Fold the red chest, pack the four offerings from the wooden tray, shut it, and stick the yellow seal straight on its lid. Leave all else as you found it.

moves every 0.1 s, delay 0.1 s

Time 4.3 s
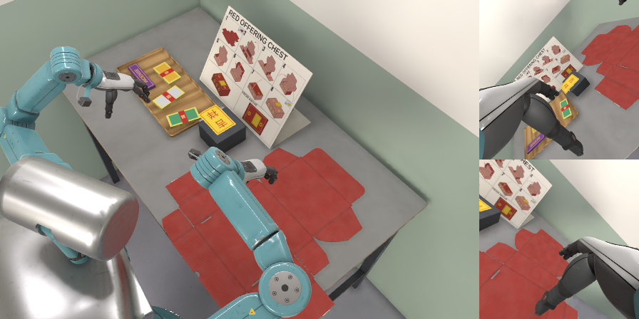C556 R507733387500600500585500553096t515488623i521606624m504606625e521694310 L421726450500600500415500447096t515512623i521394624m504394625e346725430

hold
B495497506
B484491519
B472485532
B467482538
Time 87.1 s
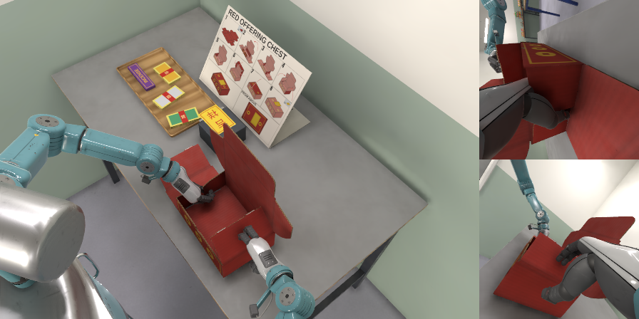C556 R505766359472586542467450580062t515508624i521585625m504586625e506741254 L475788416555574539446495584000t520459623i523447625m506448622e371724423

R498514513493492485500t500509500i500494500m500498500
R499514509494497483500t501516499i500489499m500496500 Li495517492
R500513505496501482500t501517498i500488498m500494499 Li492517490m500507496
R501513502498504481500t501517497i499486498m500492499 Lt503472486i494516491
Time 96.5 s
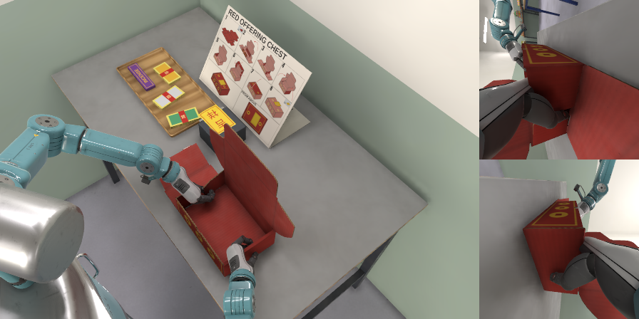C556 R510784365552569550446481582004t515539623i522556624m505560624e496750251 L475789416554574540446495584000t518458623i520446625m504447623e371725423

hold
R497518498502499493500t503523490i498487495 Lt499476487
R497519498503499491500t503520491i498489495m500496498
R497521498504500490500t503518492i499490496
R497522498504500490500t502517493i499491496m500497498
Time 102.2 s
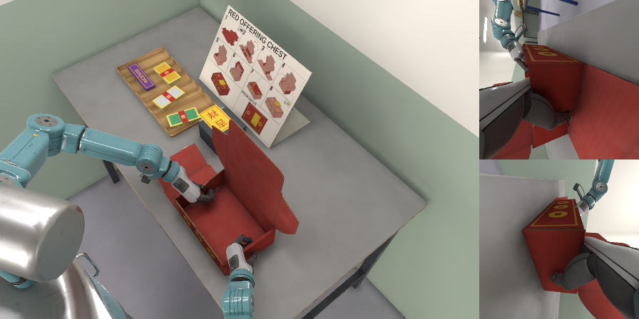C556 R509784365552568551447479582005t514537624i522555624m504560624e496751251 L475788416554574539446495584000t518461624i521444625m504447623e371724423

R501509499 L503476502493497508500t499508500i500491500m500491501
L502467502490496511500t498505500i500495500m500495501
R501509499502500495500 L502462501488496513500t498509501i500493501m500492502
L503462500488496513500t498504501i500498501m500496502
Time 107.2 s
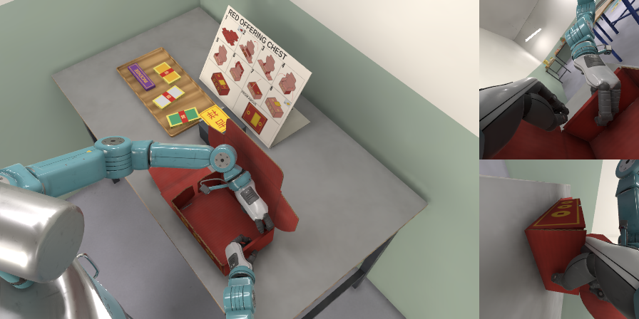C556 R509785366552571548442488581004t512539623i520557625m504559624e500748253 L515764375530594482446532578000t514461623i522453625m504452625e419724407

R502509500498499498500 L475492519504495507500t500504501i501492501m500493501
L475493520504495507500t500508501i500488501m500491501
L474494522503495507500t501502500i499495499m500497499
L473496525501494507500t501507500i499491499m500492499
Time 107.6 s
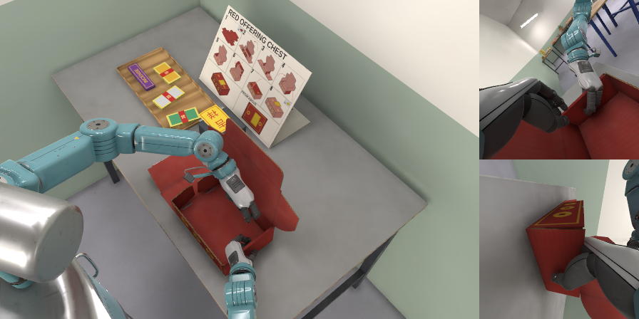C556 R509785366552571547440492579004t512539623i519557625m504559624e501746255 L504760383521597490437522575010t513467624i523441627m504442626e410718416

L471498529498492505500t501501500i499499499m500498500
L468501534495490503500t501506500i499494499m500493500e462497517
L465503539493489502500t501503500i499497500m500496500
L464504541492488502500t500507500i499493500m500492500
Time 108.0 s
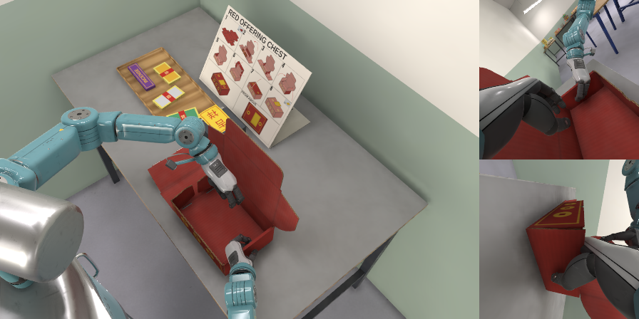C556 R509785366552571547440492579004t512539623i519557625m504559624e501746255 L491758395516598490427518566021t514472624i522435626m504436625e397716423

L463505542492488502500t500503500i500497500m500497500
L463505542492488502500t500506500i500495500m500494500
L463505542491487501500t501503501i500498500m500497500
L462507541491485501500t500506500i500494500m500494500e459495501
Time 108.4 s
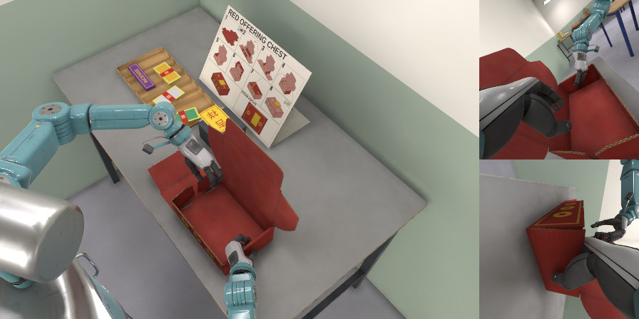C556 R509785366552571547440492579004t512539623i519557625m504559624e501746255 L474759411516597482417524550033t515477624i521429625m504430625e378716426

L461509539490484502500t500503500i500497500m500497500e460493500
L462511536490484503500t500505500i500494500m500494500e464493498
L464513533490483503500t500502500i500498500m500498500
L465513530491483503500t500505500i500495500m500495500
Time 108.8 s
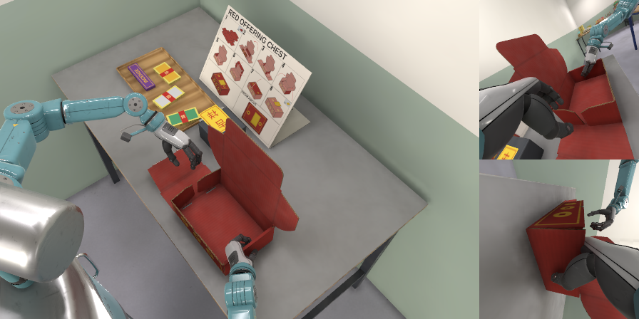C556 R509785366552571547440492579004t512539623i519557625m504559624e501747255 L458763427520594472407527526044t515482624i521424626m504424625e361714426

L466513527491483503500t500503500i500498500m500498500
L467513527490483502500t500505500i500495500m500495500
L467514526490483503500t500502500i500498500m500498500
L469516524491483503500t500505500i500495500m500495500
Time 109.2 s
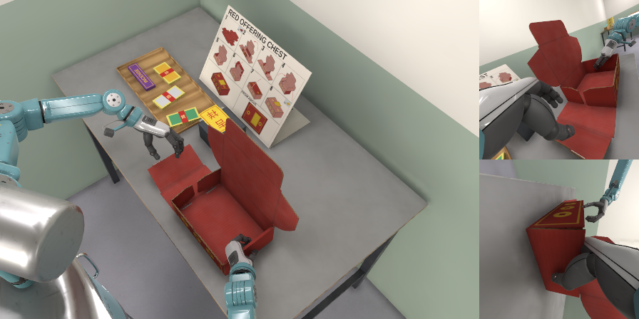C556 R509785366552571547440492579004t512539623i519557625m504559624e501747255 L443767438525590465403526498052t515487624i521420626m504420625e349712423

L473519520490484503500t501503500i500498500m500498500
L479523515490484504500t501505500i500495500m500495500
L485527509490484504500t500502500i500498500m501498500
L491531504490484505500t500505500i500495500m501495500
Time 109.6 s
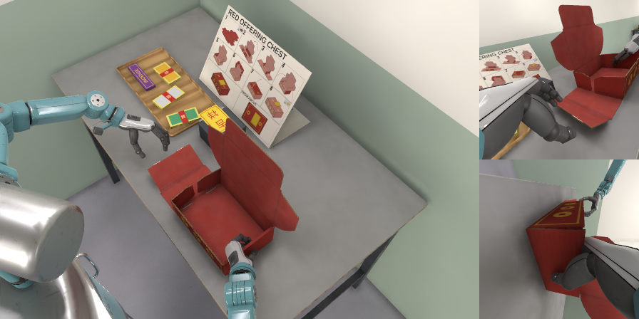C556 R509785366552571547440492579004t512539623i519557625m504559624e501747255 L431775446530586458406520472061t515491624i521416626m504415625e343711421

L495531500490486504500m500497500
L497520499494491503500t500503500
hold
hold
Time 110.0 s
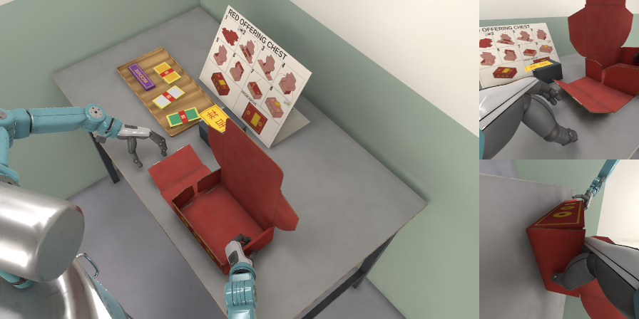C556 R509785366552571547440492579004t512539623i519557625m504559624e501747255 L428786446535582454413510452069t515495624i521411626m504411625e343714420

hold
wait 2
L502501501
hold
hold
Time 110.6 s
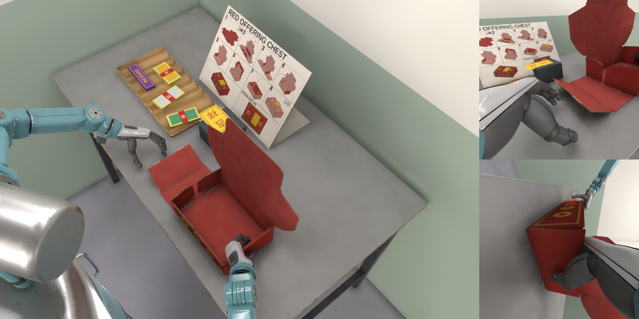C556 R509785366552571547440492579004t512539623i519557625m504559624e501747255 L428786446535582454413510452070t515496624i521411626m504411625e343714420

L501501498
L505506489499498501500
L509510479499496502500e494502496
L513509473502496504500
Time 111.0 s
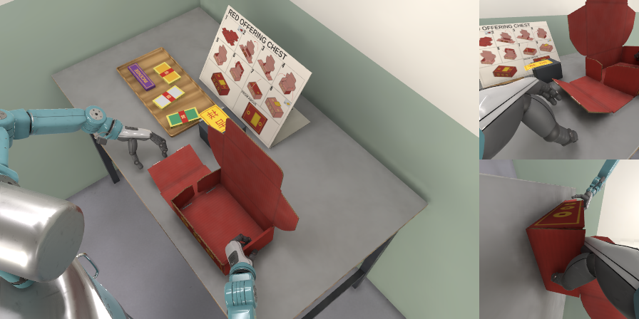C556 R509785366552571547440492579004t512539623i519557625m504559624e501747255 L429786444535582454413509451070t515496624i521411626m504411625e343714419

L515506473506497506500
L516502478507499505500
L514501482506500505500
L512501485505500504500
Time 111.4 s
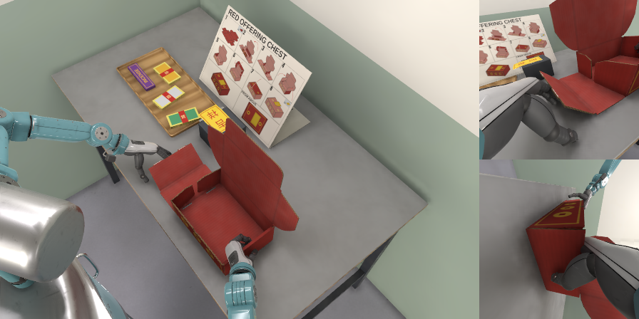C556 R509785366552571547440492579004t512539623i519557625m504559624e501747255 L435789434531587461415507448070t515496624i521411626m504411625e343712420

L511500487505500503500
L510500487504500503500
L508496491502502501500
L505491496500505498500
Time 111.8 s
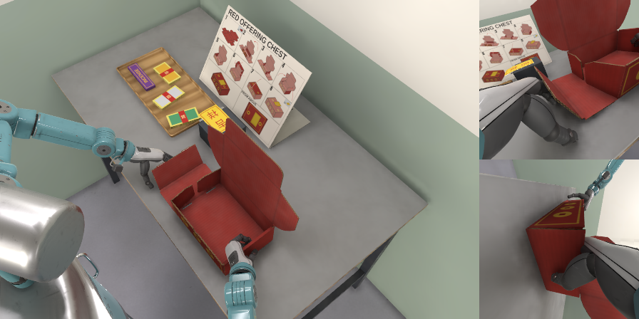C556 R509785366552571547440492579004t512539623i519557625m504559624e501747255 L439789428526591467415506448070t515496624i521411626m504411625e346709422

L504489498499508495500i501500500
L505490499500510494500i502500500
L505491499500512493500
L505491498500513492500t500499500
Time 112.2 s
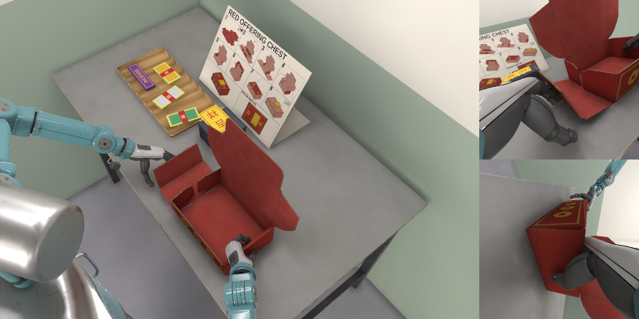C556 R509785366552571547440492579004t512539623i519557625m504559624e501747255 L440785428528589465411511456069t515496624i519412625m504411625e345708423

L507491497500515491500i503499500
L508491497501517490500
L509491498502517489500i504499500
L510490498502517488500m500501500
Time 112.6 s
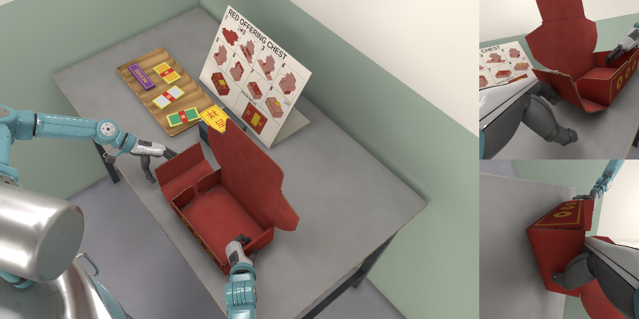C556 R509785366552571547440492579004t512539623i519557625m504559624e501747255 L442781427532586460406523475068t515495624i520413625m504411625e345713421

L511488497503517489500
L511486496504517489500t500498500i500501500
L512484495505517490500t500499500i500499500
L513483493505517490500t500498500i499500500
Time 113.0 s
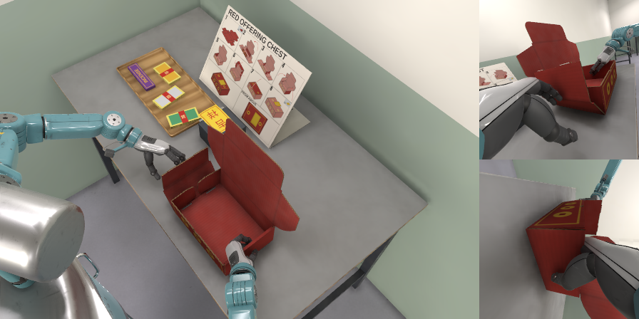C556 R509785366552571547440492579004t512539623i519557625m504559624e501746255 L447775426535583456408538499067t515495624i522413625m504412625e349719420

L516484491506516491500t500499500i499499500m500501500
L518488489507516491500i499500500
L521490487507516492500t500499500i500499500m500502500
L523492486507516493500i501500500m501500500
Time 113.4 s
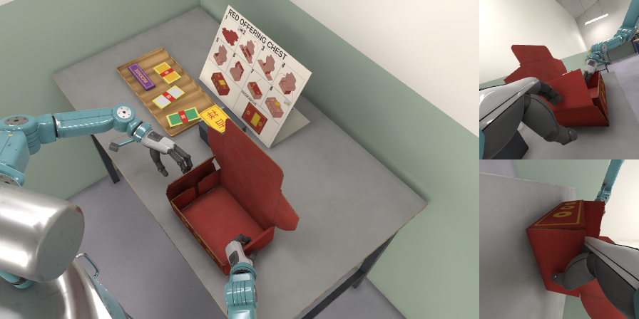C556 R509785366552571547440492579004t512539623i519557625m504559624e501747255 L453769422536582456417549524065t515493624i521415625m504412625e357723421

L523495485509516494500t500499500i500499500m500501500
L522499486510516495500t500499500i500501500
L521503487511515497500t500499500i500499500m500502500
L518505490511513498500t500499500i500499500
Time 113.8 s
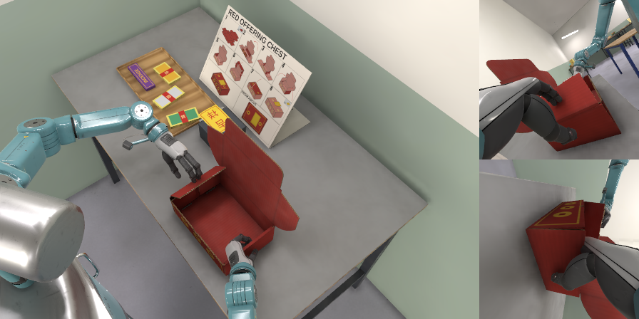C556 R509785366552571547440492579004t512539623i519557625m504559624e501747255 L462766416533585458430552549064t515493624i521415625m504413625e369726422

L511504494507508499500i500499500
L504502498
hold
Lm500498500
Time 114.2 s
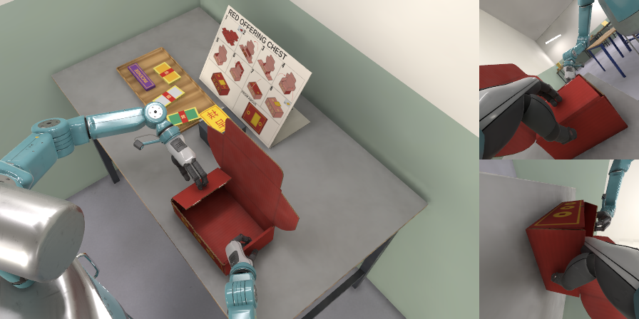C556 R509785366552571547440492579004t512539623i519557625m504559624e501747255 L467768414529588463438547563062t515492624i521415625m504416625e376727422

Lm500498501
hold
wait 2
L500502500
hold
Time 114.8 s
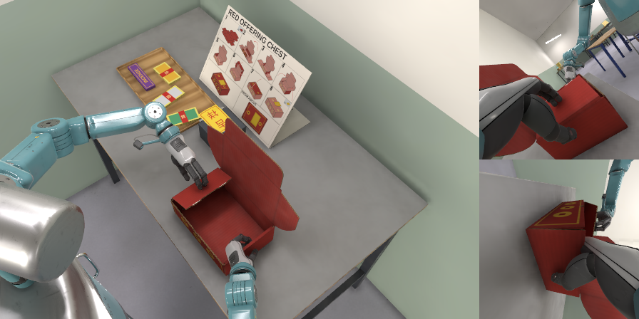C556 R509785366552571547440492579004t512539623i519557625m504559624e501747255 L466768414530588463438547563062t515492624i521415625m504415626e376727422

Lm500498500
L501501501
Lt500499500i500501500m500499500e501496502
L504504499505502501500t500497500i500502500m500501500
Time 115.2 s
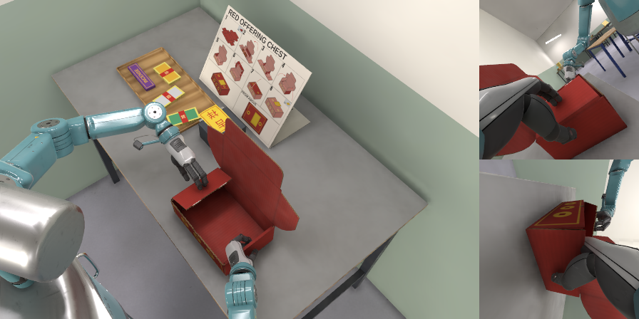C556 R509785366552571547440492579004t512539623i519557625m504559624e501747255 L466768414530588463438547563063t515492624i521415625m504414626e376727422

L507509497511505502500t500492500i500505500m500503500
L509513496516505501500t500486499i500509499m500506499
L507514498518501499500t501479498i500513499m500508499
L504514499519498496500t501482497i499513499m500509499
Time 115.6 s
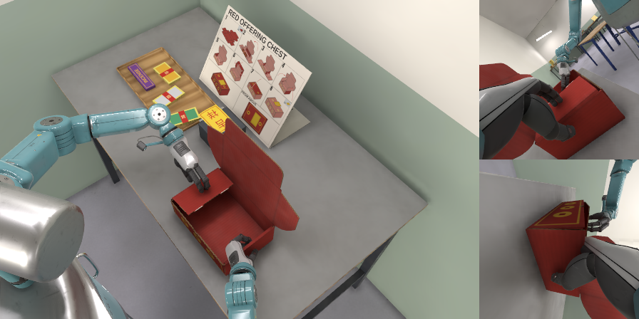C556 R509785366552571547440492579004t512539623i519557625m504559624e501746255 L468771413527593474441537571052t515485624i521419625m504417625e378725423

L502513500518496494500t499505501i500500501m500500501
L502513499516496493500t499507502i500499501m500499501
L503514499514496492500t499509502m500499501
L502514500513496491500t500501500i500501500
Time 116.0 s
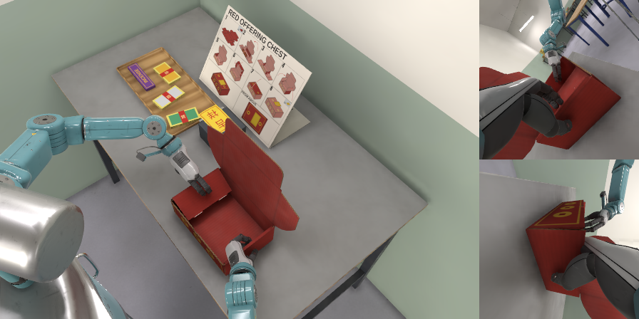C556 R509785366552571547440492579004t512539623i519557625m504559624e501746255 L470776413534594499440522577041t515478624i521424625m504421625e373724423

L502513500511497491500t500495499i500505499m500502499
L502512500510498491500t500493499i500506499m500502499
L502512501509498491500t500494499
L501511502509497490500t500495499i500504500m500502500
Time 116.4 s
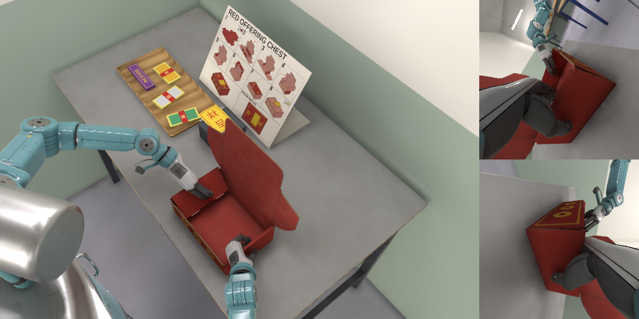C556 R509785366552571547440492579004t512539623i519557625m504559624e501746255 L471780414545587517439517577038t515477624i521426625m504423625e367726422

L500511503508498490500t501495499i500504500m500502500
L500509503507498491500t501494499i500505499m500502500
L500506504505498494500t501494499i500506499m500503500
L499504505503499496500t501494499i500507499m500503500
